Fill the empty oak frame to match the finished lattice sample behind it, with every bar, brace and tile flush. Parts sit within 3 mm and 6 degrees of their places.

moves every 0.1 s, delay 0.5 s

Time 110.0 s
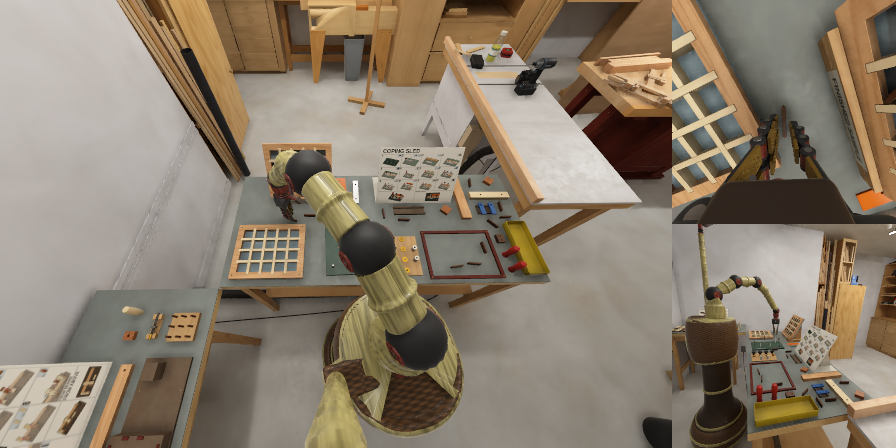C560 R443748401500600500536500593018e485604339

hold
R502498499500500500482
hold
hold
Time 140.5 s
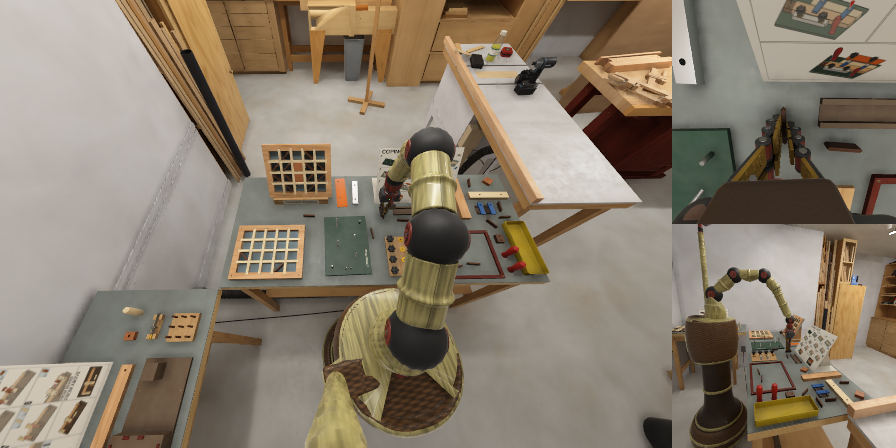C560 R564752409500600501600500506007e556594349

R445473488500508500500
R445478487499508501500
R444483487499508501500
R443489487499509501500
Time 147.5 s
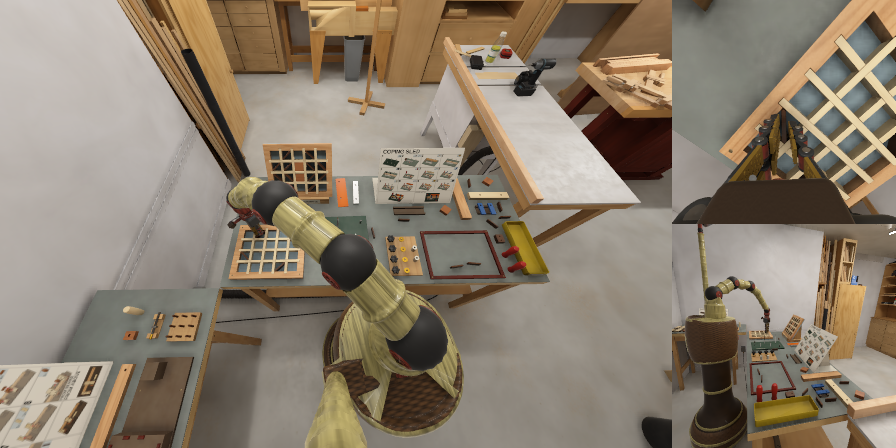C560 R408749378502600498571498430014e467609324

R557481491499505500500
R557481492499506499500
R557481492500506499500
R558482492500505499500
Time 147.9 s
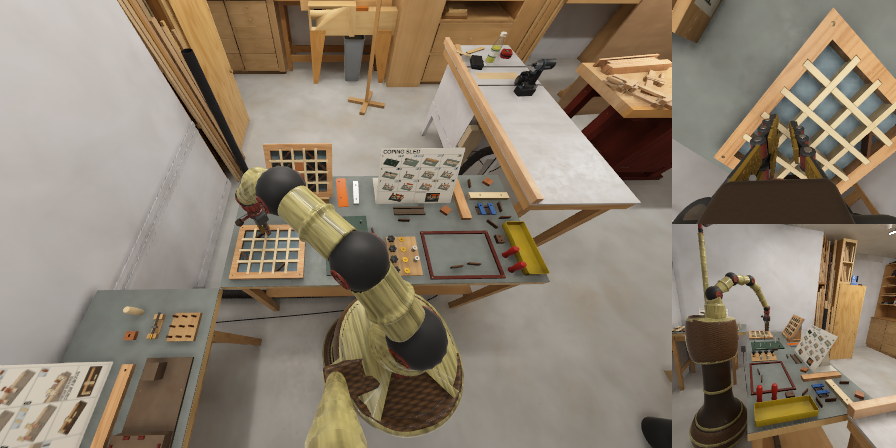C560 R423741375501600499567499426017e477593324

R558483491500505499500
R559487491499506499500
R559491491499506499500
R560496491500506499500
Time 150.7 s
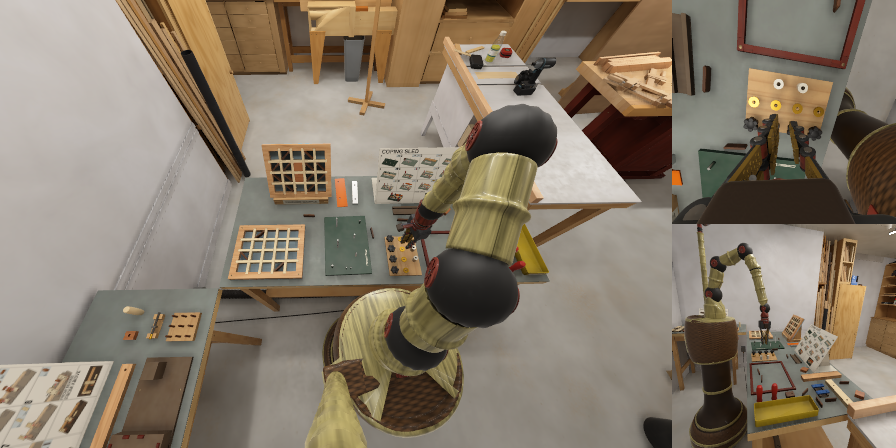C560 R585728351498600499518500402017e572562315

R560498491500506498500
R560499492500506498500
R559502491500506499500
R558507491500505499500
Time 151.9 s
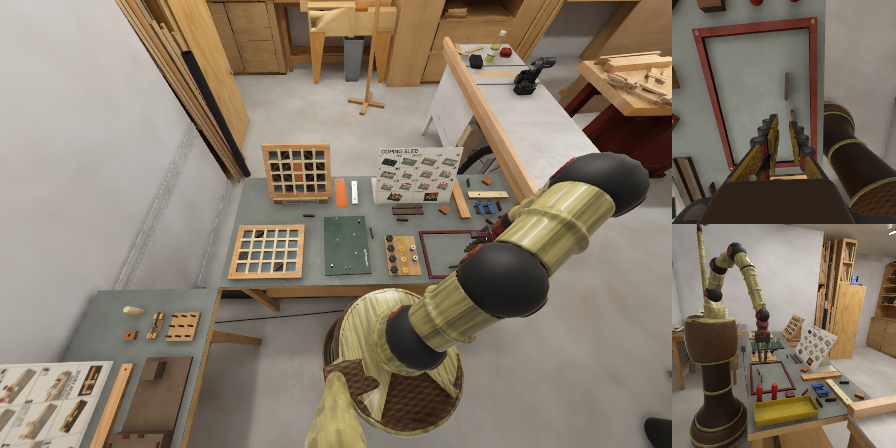C560 R654734341498600500495500400017e610578306

R503503499
R500502499
R499500499
hold
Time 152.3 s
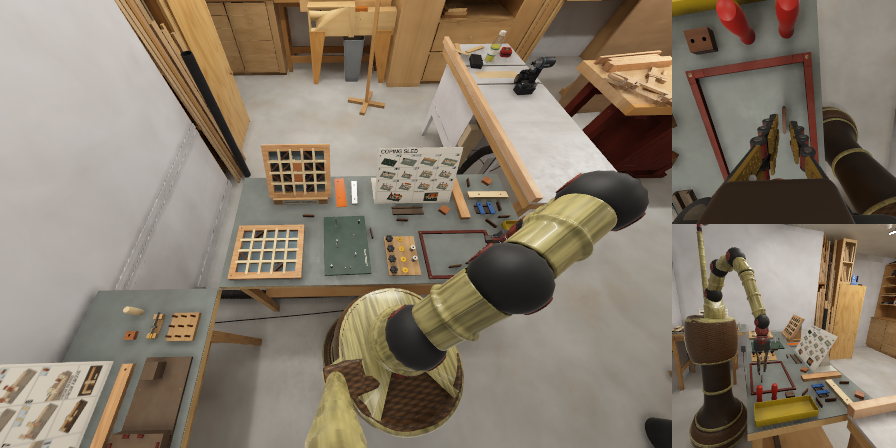C560 R667739339499600500491500400017e617585305

hold
hold
hold
R497499499
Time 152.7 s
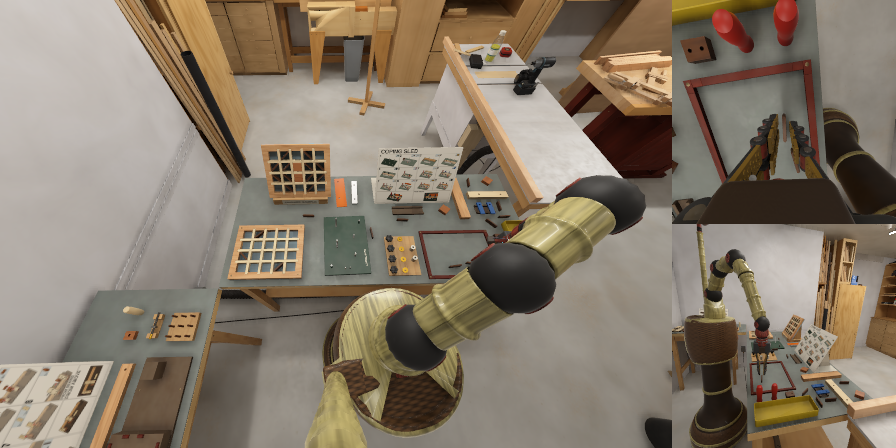C560 R669741339500600500489500401017e618587305

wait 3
R491505499
R483513500
R481518500
R488517501
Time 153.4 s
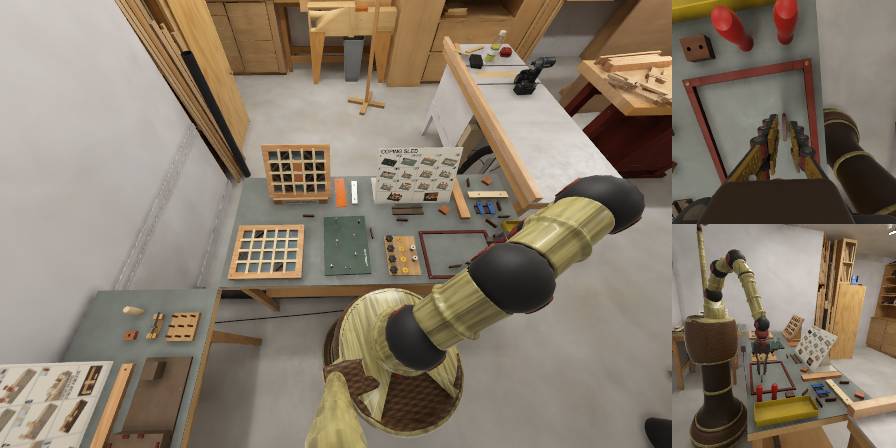C560 R669741339500600500489500401017e617587305

R494516500
R497515499
R499511498
R500507498
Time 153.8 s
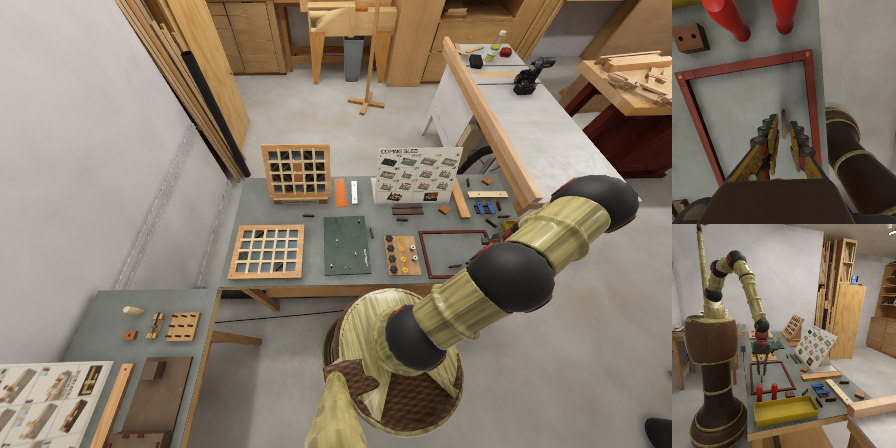C560 R664746339500600499490499401017e617589307

hold
R498500499
hold
hold
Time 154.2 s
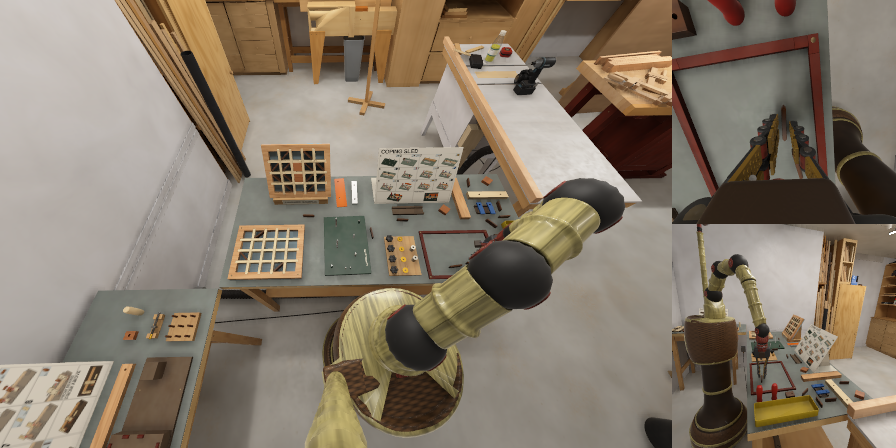C560 R663753339500600499490499401017e618593308

hold
R500498499501500500483
hold
R499498498
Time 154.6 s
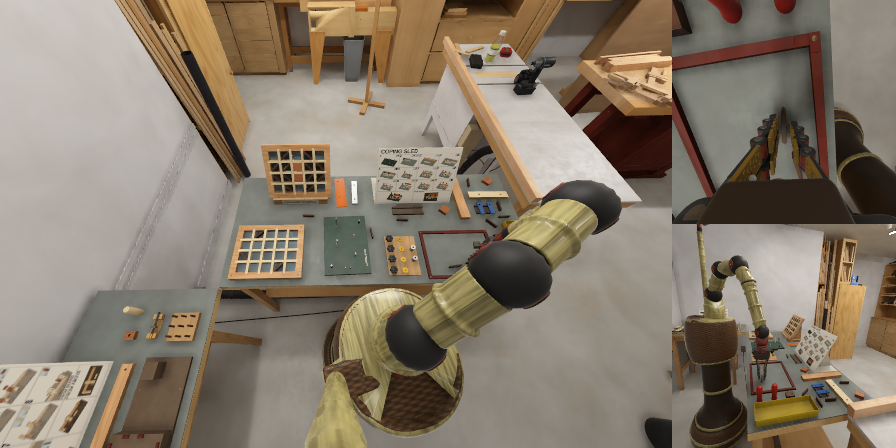C560 R663754339500600500489500401017e618594309

hold
hold
hold
hold
hold
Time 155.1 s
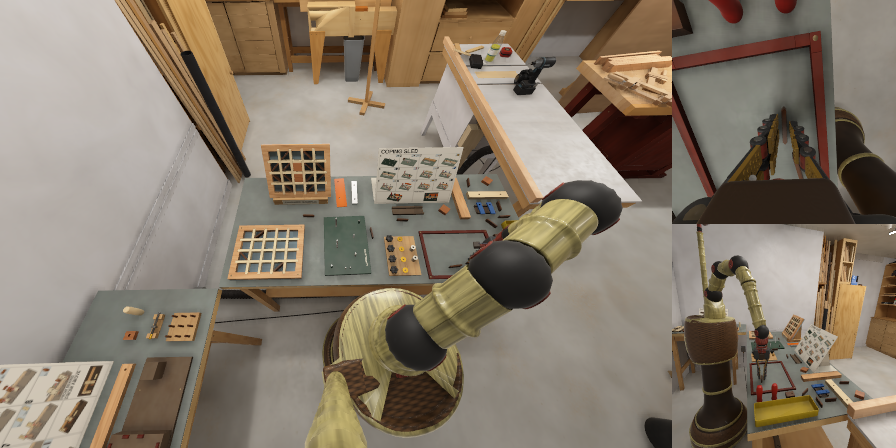C560 R663754339500600500489500401017e618594308

R499493499
R499484499
R498471499
R494460499500499500500
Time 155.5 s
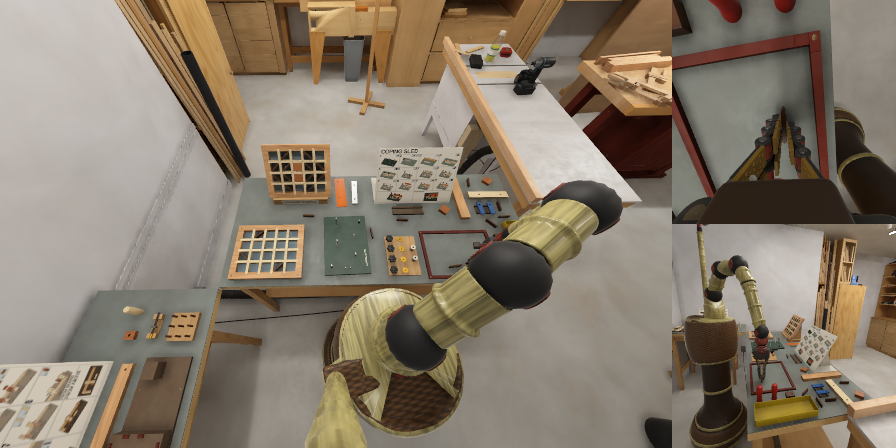C560 R663754339500600500489500401008e618594308

R482457499499495500500
R466460498499491500500
R452467498499487501500
R446471498500486501500
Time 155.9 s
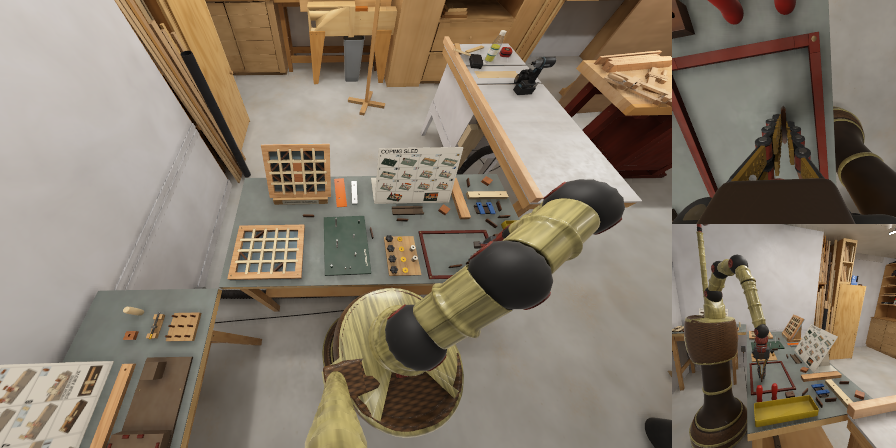C560 R662749339500600501489501401007e616590307

R444476498500485501500
R443480497500484501500
R442486498500484501500
R440492498500484501500
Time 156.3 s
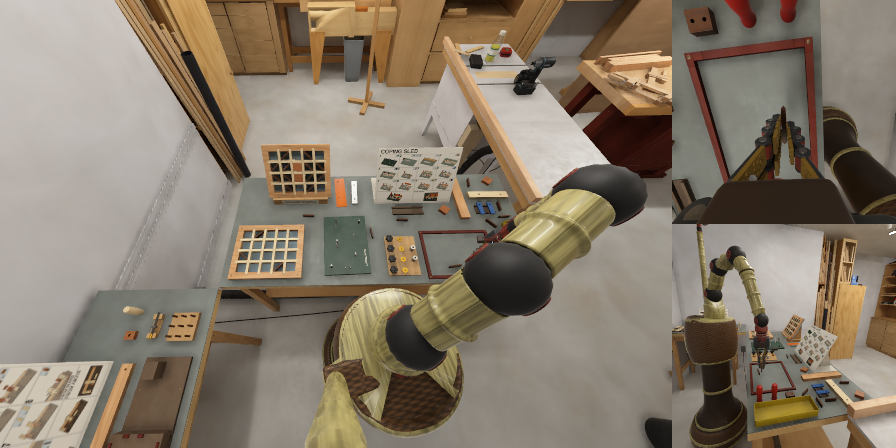C560 R653735339501600500498500400007e606575305

R439497498499484501500
R438498498500483501500
R438499497500483501500
R439499497500483501500
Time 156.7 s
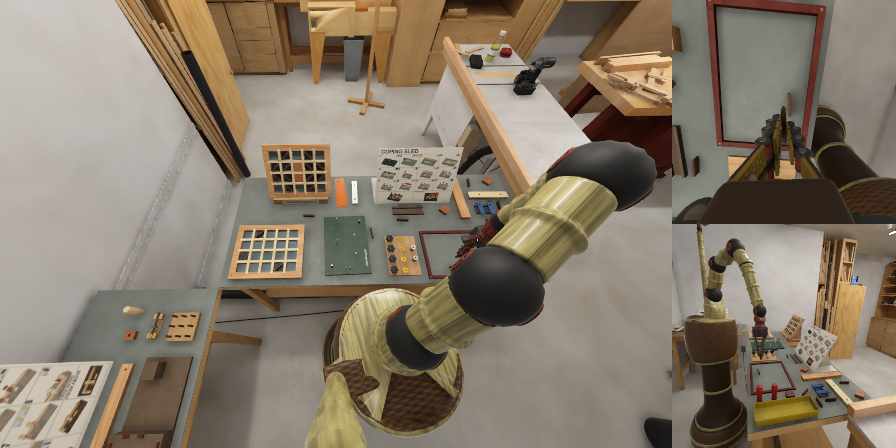C560 R632726339501600500519500402007e593563304

R439499497500483502500
R439499498500483502500
R438499498500484501500
R438499498500484501500
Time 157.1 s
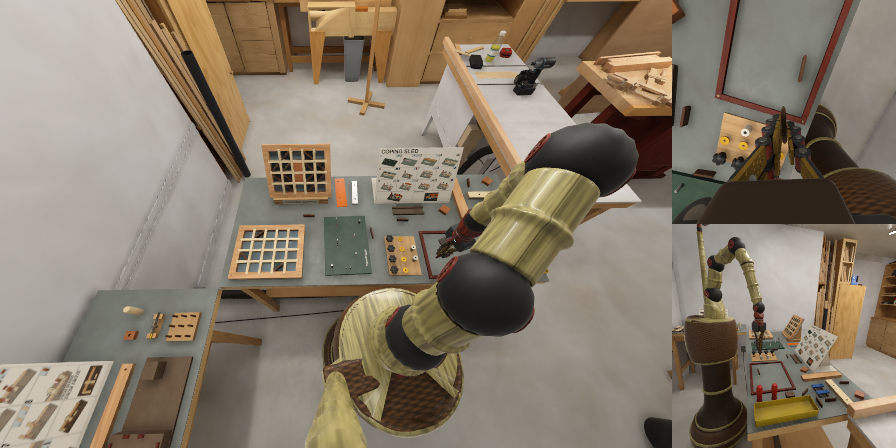C560 R608724339501600500541500409007e580559305

R438499498500483501500
R438499497501483502500
R438500497501483502500
R438499497500484502500
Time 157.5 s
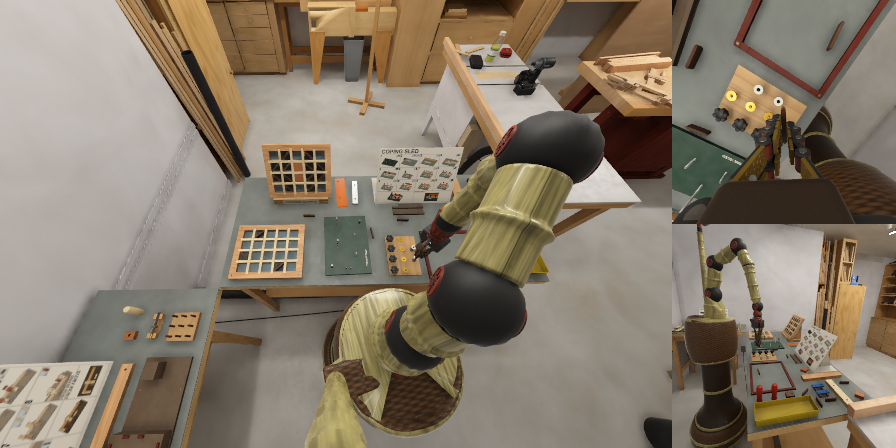C560 R584724338501600499561499421007e567556308

R439499498500484502500
R439499498500484502500
R438499498500483502500
R438499498500483501500
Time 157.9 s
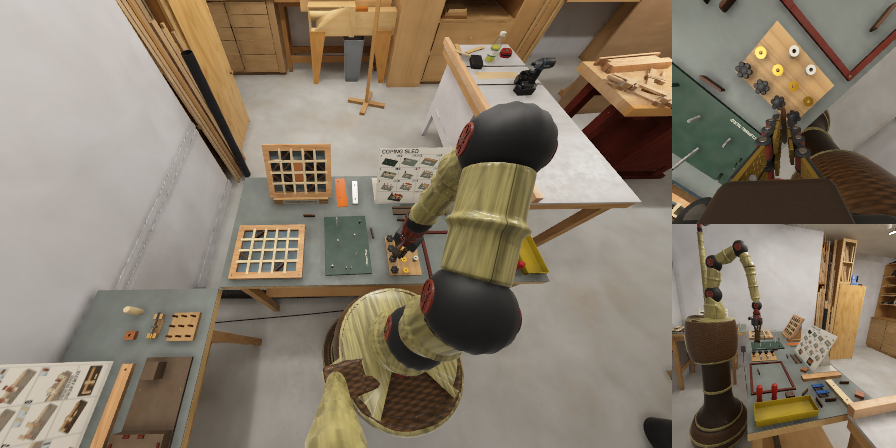C560 R557724337501600500579499439007e552555309

R439499498499483501500
R439499497499483502500
R439499498500483502500
R439499497500484502500
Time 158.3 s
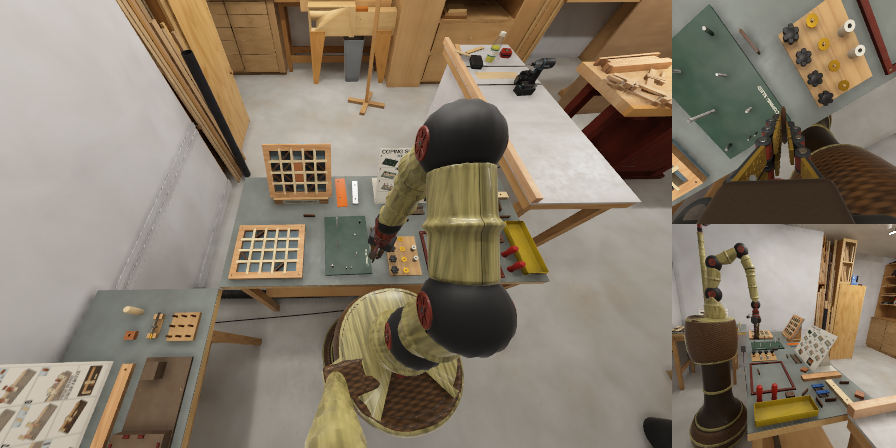C560 R534724337501600500591499458007e536554309

R439499498500484502500
R439498498499484502500
R440499498499483501500
R440499499499483501500
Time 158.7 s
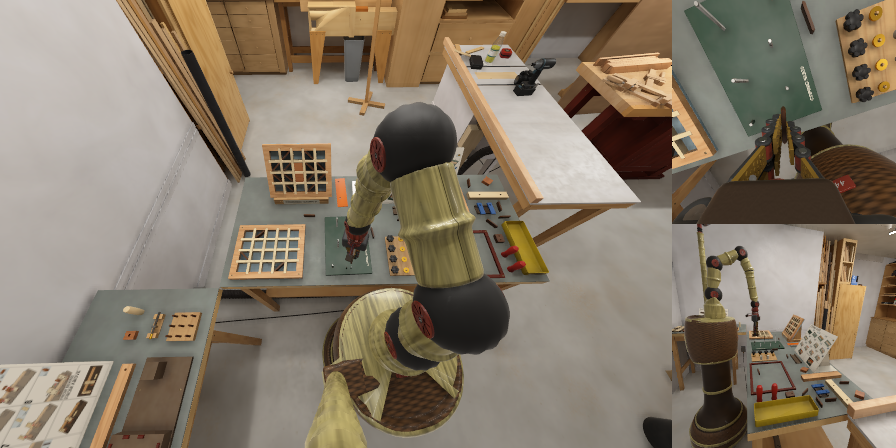C560 R510724336501600500598499480007e521555307

R440500498500483502500
R439500498500484502500
R440504497500484501500
R441509499499484501500
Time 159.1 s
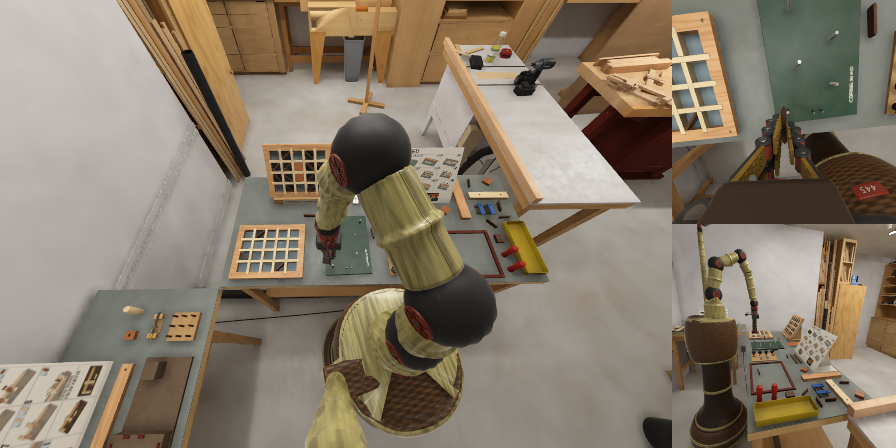C560 R489724336501600500600499500007e508558305

R442514498499484501500
R442516499500484502500
R443517498500484502500
R444517498500484502500
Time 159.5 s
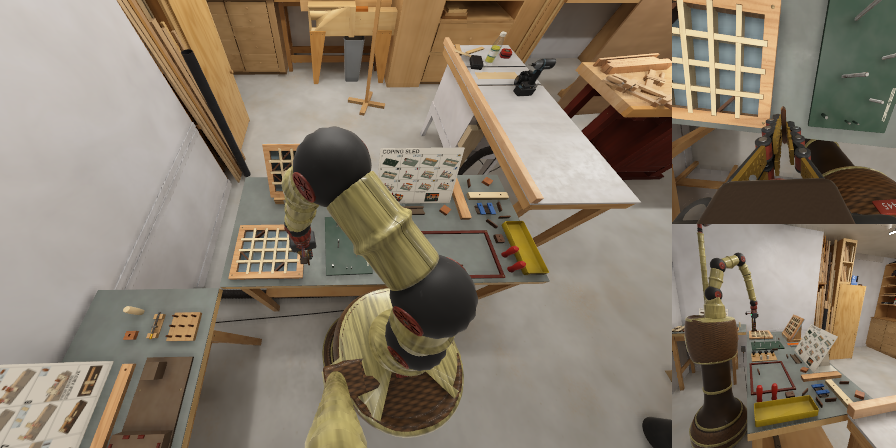C560 R462725336501600500597499526007e495562303

R444517498500484501500
R444516498500485501500
R450515497500486501500
R458512498500488502500
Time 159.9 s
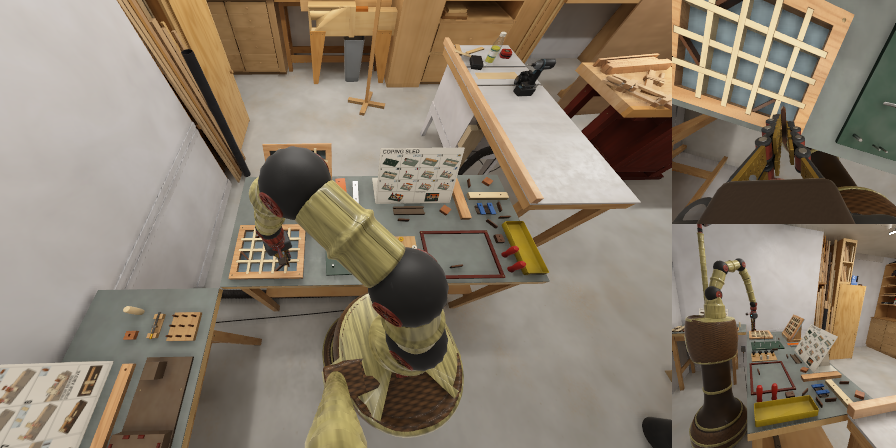C560 R439732335501600499589499546007e481572303

R468509499501491502500
R477506499500494501500
R487504499500496501500
R495503500
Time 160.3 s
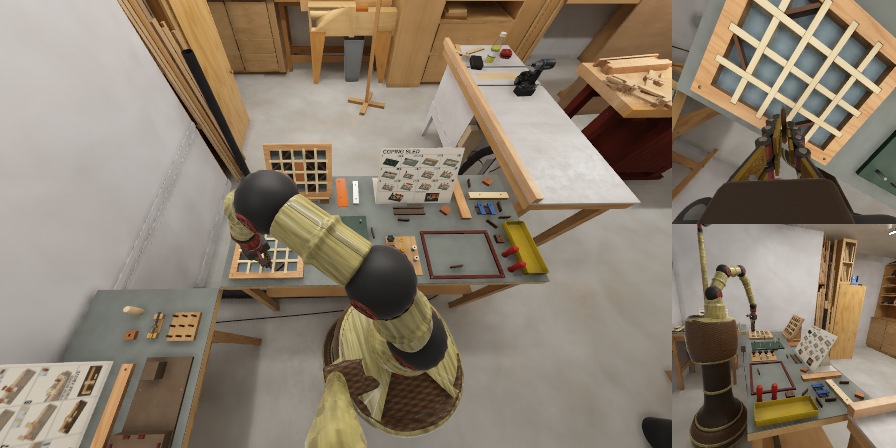C560 R417739335502600499577499564007e469584302

R500503500
hold
hold
hold
